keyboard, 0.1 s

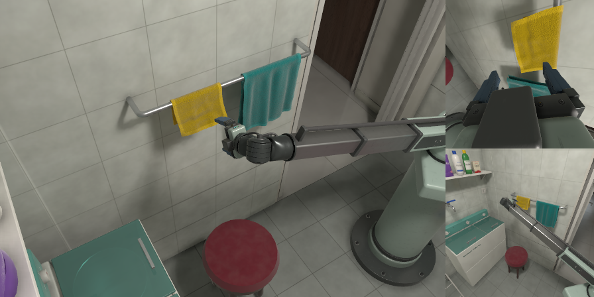R 17 955 902, -44 50 75, -25 -87 43, 94. Camera 2172, 1 75 66, 100 -2 0

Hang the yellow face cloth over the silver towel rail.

> d1 s2
